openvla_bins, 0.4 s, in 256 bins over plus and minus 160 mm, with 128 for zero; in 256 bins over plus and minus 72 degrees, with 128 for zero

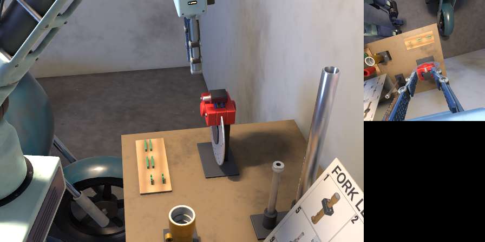R 28 -143 1016, 9 79 60, -13 -59 79, 46. Base. Camera 810, -1 -80 -60

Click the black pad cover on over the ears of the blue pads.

120 124 125 128 128 128 85 128 128 128
